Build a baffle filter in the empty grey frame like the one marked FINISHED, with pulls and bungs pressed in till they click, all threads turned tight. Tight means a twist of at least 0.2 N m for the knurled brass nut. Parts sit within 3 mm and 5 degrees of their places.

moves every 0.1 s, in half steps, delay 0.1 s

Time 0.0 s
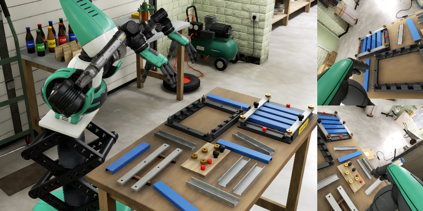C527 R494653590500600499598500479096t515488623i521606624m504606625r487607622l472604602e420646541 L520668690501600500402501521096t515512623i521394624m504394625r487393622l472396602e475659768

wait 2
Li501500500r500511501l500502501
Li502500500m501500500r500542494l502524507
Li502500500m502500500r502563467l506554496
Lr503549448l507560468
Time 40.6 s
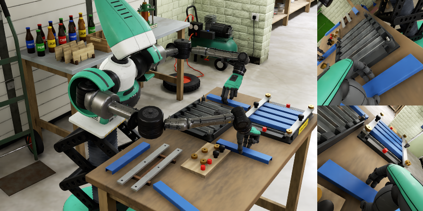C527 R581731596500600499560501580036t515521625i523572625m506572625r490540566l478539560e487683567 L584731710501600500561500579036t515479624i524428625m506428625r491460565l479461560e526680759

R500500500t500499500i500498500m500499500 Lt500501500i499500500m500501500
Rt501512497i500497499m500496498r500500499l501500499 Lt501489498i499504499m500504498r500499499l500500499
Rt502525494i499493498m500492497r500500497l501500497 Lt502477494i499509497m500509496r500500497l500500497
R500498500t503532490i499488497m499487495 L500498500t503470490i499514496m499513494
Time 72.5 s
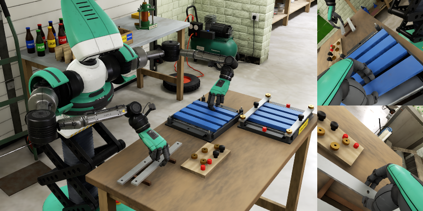C527 R493719563500600500581500441020t515530624i525565625m507566625r490542557l478542551e398668537 L563724681501600501562499578027t515472623i524430625m506429625r490459562l479460556e511676740

R522420464500512500500 L488476486500492500500t500502500i499500500m501500500
R534448439500514500500 L471470461500482500500t500502500i500501500m500500501r500500501l500500501
R542474421500514500500 L454474438500474500500t500502500i500501500r500500502l500500502
R546490411500514500500 L442486424500468500500t500503501i500499500m499499500
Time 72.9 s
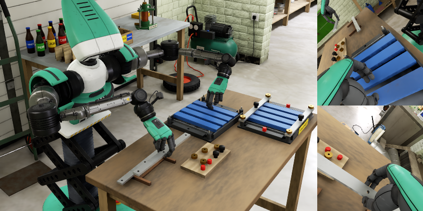C527 R499707554500600500576500435020t515530624i525565625m507566625r490543556l478542551e400664538 L559720675501600501555499583031t515475623i523429625m507429626r490459562l478460557e509675742

R548498410499514498500e531500508 L434496417498464501500r500500502
R550500410499516498500e535498511 L433500415498462501500r500500502l500500501
R547500417499514498500e540502513 L433500415498462501500
R539506428499512498500e538508512 L435500414498462501500t500501500r500501501
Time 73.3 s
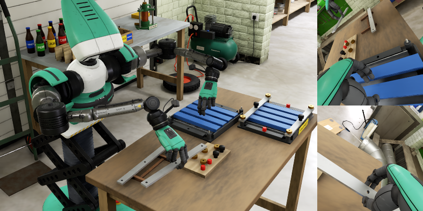C527 R509707534499600501568501427020t515530624i525565625m507566625r490543556l478542551e407664540 L545719657500600501531499595034t515478624i523428625m506428625r490459565l478460558e506675745

R529510447499510498500e528506510 L435498414499462498500l501501501
R516514469 L433500415499464498500
R507512487497502499500 L432500414497464499500
L433498415498462501500e531496456
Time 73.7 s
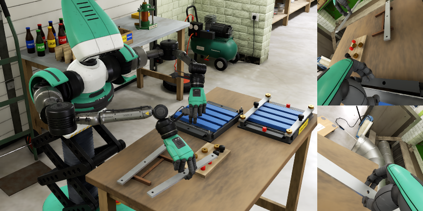C527 R514709525500600501564501423020t515530624i525565625m507566625r490543556l478542551e413665542 L531719638501600501504499600035t515478624i523428625m506428625r490460566l479461559e509675743

R500502500 L435498414498460501500
L435498414499462498500
L433500415500462500500
L435498414498460501500
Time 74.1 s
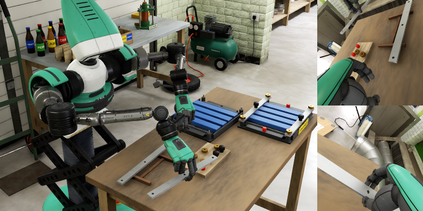C527 R515710524500600500564500423020t515530624i525565625m507566625r490543556l478542551e414665542 L516719620500600501476499597035t515478624i523428625m506428625r490460566l479461559e517675730

L435498414497462499500e534494383
L435498414499462498500e524490370
L435500414500462500500e512492363
L433500415500462500500e497496357
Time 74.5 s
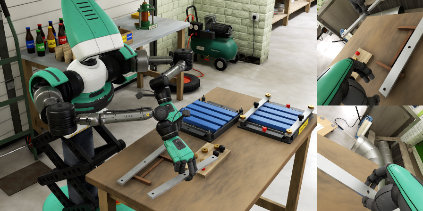C527 R515710524500600500564500423020t515530624i525565625m507566625r490543556l478542551e414665542 L502719601500600501450500586035t515478624i523428625m506428625r490460566l479461559e524674704

L433500415499462498500e481496356
L432498414497462499500e464496358
L436502421497464499500e454496373
R498498501 L441514431500470500500e451504393
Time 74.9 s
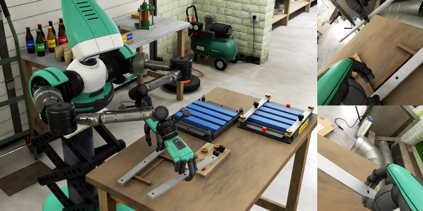C527 R515710524500600500564500423020t515530624i525565625m507566625r490543556l478542551e414665542 L487719580500600500425500566035t515478624i523428625m506428625r490460566l479461559e518673667

L458520450500478500500
L478524475499488498500
Rt504528489i497485495m498484493 L495518494497494499500
L498508501498498501500
